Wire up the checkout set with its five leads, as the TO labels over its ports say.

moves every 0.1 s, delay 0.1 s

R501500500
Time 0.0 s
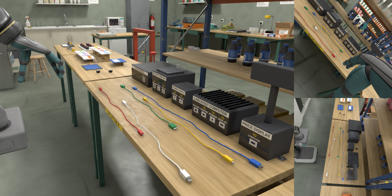C519 R431538403500600500585500553081t513490603i518589604m503590605e348498432

Rm500499500
Ri498500500m500484499
Ri496500500m500463488
Ri496500500m501452468
Ri497500500m502462463
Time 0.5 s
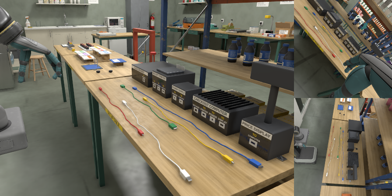C519 R431538403500600500585500553070t513490603i515589604m504555594e348498432

Rm502482471
hold
Rm500498494
Rm500500496
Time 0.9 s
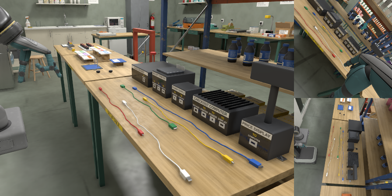C519 R431538403500600500585500553061t513490603i513589604m505537566e348498432

B502502499
B509509498
B519518496
B529528494
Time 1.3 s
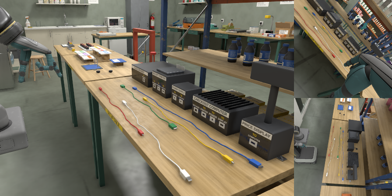C519 R432538406500600500585500552061t513489603i513589604m505537563e349498437

B536536491
B543542490
B547546489
B550549488
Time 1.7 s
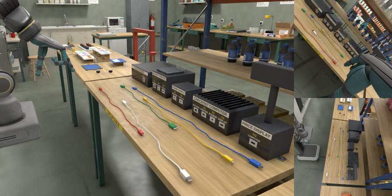C519 R436538426500600500586500550061t513489603i513589604m505537563e354498458

B551549487
B549548488
B545544490
B539539491
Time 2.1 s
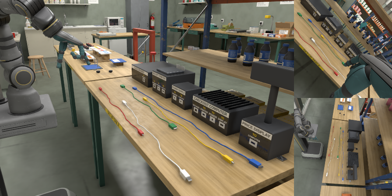C519 R443538449500600500588500547061t513489603i513589604m505537563e361498484

B532531492
R501500499 B523523494
B514513497
hold
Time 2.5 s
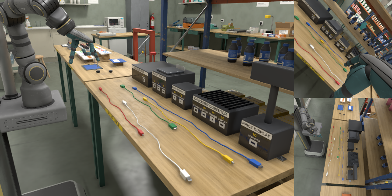C519 R446538462500600500589500546061t513489603i513589604m505537563e365498497

hold
hold
hold
hold
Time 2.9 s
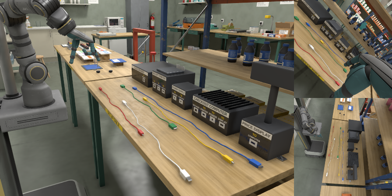C519 R446538461500600500589500546061t513489603i513589604m505537563e366498497

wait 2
R503502497498504501500t500505501i499496501
R505504493495508502500t500510501i499490501
R508507488492513503500t500512501i500488501
R511509483489517504500t500513500i500487500
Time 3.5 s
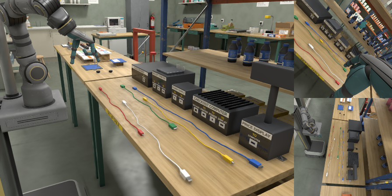C519 R447539460499600498591502542051t513496604i512582605m505537563e367497499

R514512478487522503500t500512500i500488500
R516514473484526503500t500512500i500489500
R518517469481528500500t501516499i501485499m500500499
R521518467479529498500t500502500i500498500
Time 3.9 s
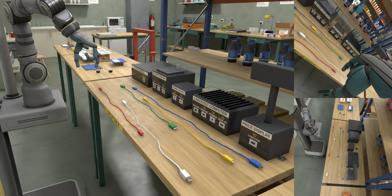C519 R450542453493599485597510520030t513510605i513567605m505537563e370497503

R524520466478528494500t500505500i500494500
R528521466477526491500t499498500i499503500
R532522468476524487500
R537523472475520484500i500503500
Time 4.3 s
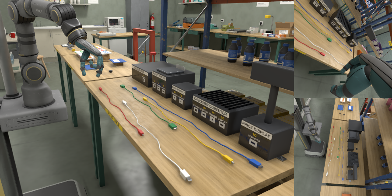C519 R457548442491594466599506489022t513515604i513563605m505537562e374496507

R543524479476515481500t500499500
R547525486478509479500
R552525495481503477500
R554525503484498477500
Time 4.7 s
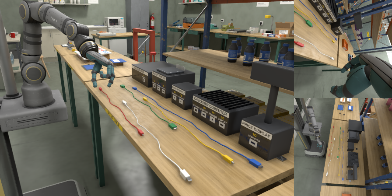C519 R469555435500584445595483474025t513514604i513565605m505537562e387498513

R556525512488492477500
R557525521492488478500
R557526530497483480500
R555526539502479483500
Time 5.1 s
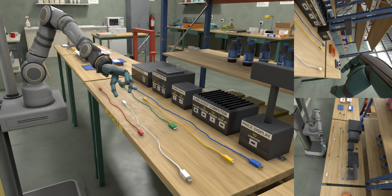C519 R487562438523574437590459484025t513514604i513565605m505537562e402505519

R551525548507475486500
R546524554512473490500
R539522560517472494500
R531521563521471498500
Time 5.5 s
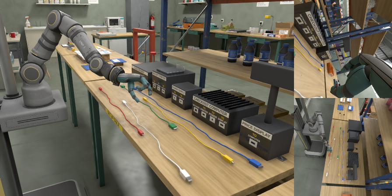C519 R503570452547573450584446502025t513514604i513565605m505537562e407508514

R521520564524472502500
R512518563525473505500
R503517561527475508500
R495516558527477511500
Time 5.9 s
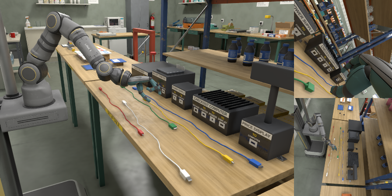C519 R510577472556581483583446513025t513514604i513565605m505537562e408509508

R488516556527479514500
R483516553527480516500
R478515551527481518500
R474515548527482519500
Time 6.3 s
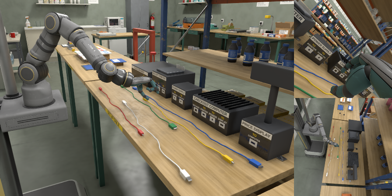C519 R506582490544588519586453517025t513514604i513565605m505537562e408509506

R470515545527484520500
R466516543526485522500
R464515540526486523500
R462515538525486524500
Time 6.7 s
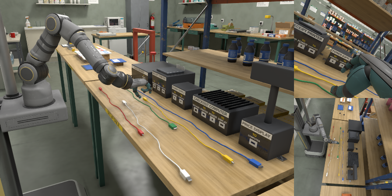C519 R496586505520585548592466521025t513514604i513565605m505537562e409510505

R463514534523487523500
R464514530521488523500
R468512524518490520500
R472511519515492518500
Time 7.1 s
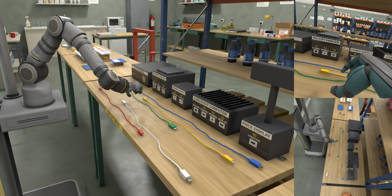C519 R484590516493573568595483527025t513514604i513565605m505537562e412513504

R478508514512493514500
R482506511509495511500
R487504508507496509500
R490503506505497507500
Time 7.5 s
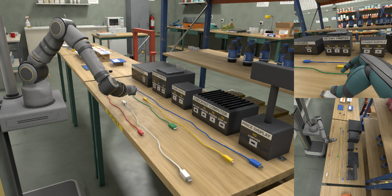C519 R477593521478562576594493532025t513514604i513565605m505537562e414514504

R493503504
R496501502502498502500
R499500501501499501500
R500500501
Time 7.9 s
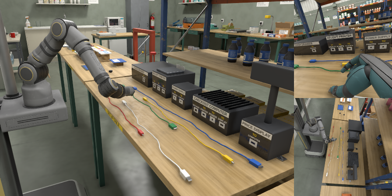C519 R474593522473558577594497535025t513514604i513565605m505537562e415515503

hold
hold
hold
R500507500t500503500i500498500
R499515500t500505500i500495500
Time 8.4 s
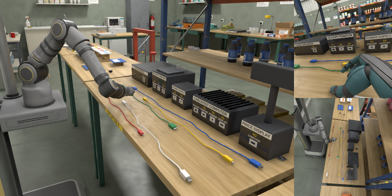C519 R474593522473557577594497535025t513514604i513565605m505537562e415515503

R499523500
R498526500t500504500i500495500
R499525500t500504500i500496500m500500501
R499522500i500496500
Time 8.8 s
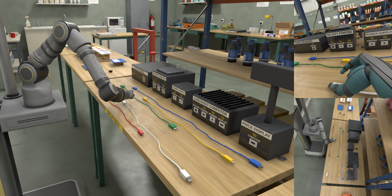C519 R474600522473557577594497535017t513519604i513560605m505537562e418519502

R500517500t500504500i500496500
R500511500t500504500i500496500
Rt500504500i500496500
Rt500504500i500496500
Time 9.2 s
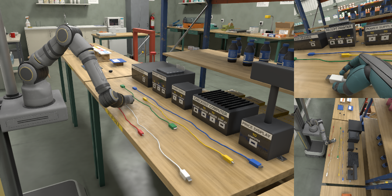C519 R474605522473557577594497535011t513523604i513555605m505537563e420521502

Rt499504500i500495500
Rt499504500i500495500
Rt499505500i501495500
Rt499504499i501496499m500500499
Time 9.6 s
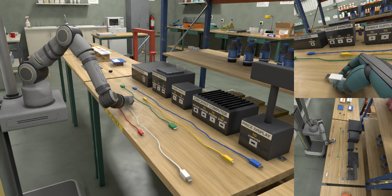C519 R474605522473557577594497535006t514525605i513552606m505537563e420521502

Rt500512496i502488496m500500497
Rt501520492i503481491
R501499501t501518493i503484493m500500497
R500489501500501500500t499509497i501492497m500500497
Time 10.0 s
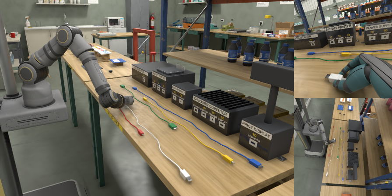C519 R474605522473557577594497535004t514527604i513550605m505537560e420521502

R500478502500503500500
R500464509500509500500m500500497
R499458519500516500500t501508497
R499460535500523499500
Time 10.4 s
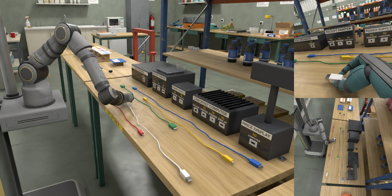C519 R474599523477557578595497531005t513527604i513551605m505537557e414515504

R498467549501529499500m500500498
R498478558501532499500
R498488562501534500500
R497495560500535501500t501509498m500500498
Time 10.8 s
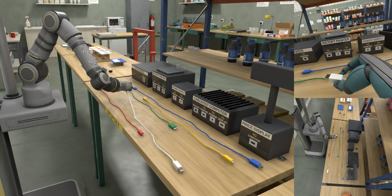C519 R475589537501557582600495502005t513527604i513550605m506537555e400504511

R496499558500535501500
R496500555500534501500t501511497i502489496
R496501553500533501500t501513496i502487495m500501499
R497501553500533502500t502515495i503485494
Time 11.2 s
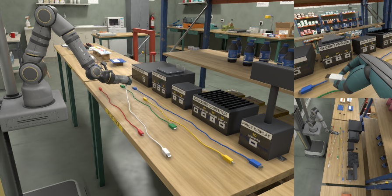C519 R475588555530557577594495467005t513527604i513550605m506537553e392500519

R497501553501533502500t502517494i503484493
R498501555501534501500t503520493i504481492
R498502558500535501500
R499504561500536501500t503520492
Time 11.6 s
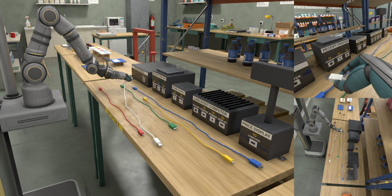C519 R475587571553556564578496438004t514527604i513550605m506538553e391502531

R501508563500535502500t502520492
R505513561500533502500t501517493i503483493
R510518554500529502500t501510497i502489496
R514522544500523502500t501509498i502491497
